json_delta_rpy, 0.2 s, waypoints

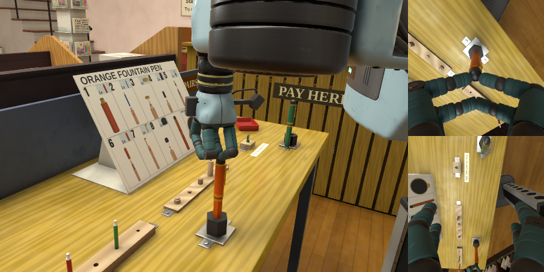R 250 -298 330, 0 0 -100, -97 26 0, 112, tips 19 -66 131, 19 66 131, -19 66 131, -19 -66 131. L 373 102 156, 0 0 -100, -44 90 0, 7, tips 19 11 109, 19 -12 109, -19 -4 107, -19 5 106. Base. Camera 305 626 397, 15 -93 -34, -98 -17 4

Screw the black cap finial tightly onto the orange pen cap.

{"right": {"position": {"x": 0.1, "y": -0.2, "z": 0.0}, "rotation": {"roll": 0.1, "pitch": 0.0, "yaw": -0.3}, "thumb": {"thumb_x": 0.0, "thumb_y": 0.1, "thumb_z": 0.0}, "index": {"index_x": 0.0, "index_y": -0.1, "index_z": 0.0}, "middle": {"middle_x": 0.0, "middle_y": -0.1, "middle_z": 0.0}}, "left": {"position": {"x": 0.4, "y": 0.1, "z": 1.1}, "rotation": {"roll": 0.2, "pitch": -0.2, "yaw": -0.6}, "thumb": {"thumb_x": 0.0, "thumb_y": 2.0, "thumb_z": 0.0}, "index": {"index_x": 0.0, "index_y": -2.0, "index_z": 0.0}, "middle": {"middle_x": 0.0, "middle_y": -1.6, "middle_z": 0.1}, "ring": {"ring_x": 0.0, "ring_y": 1.6, "ring_z": 0.0}}}
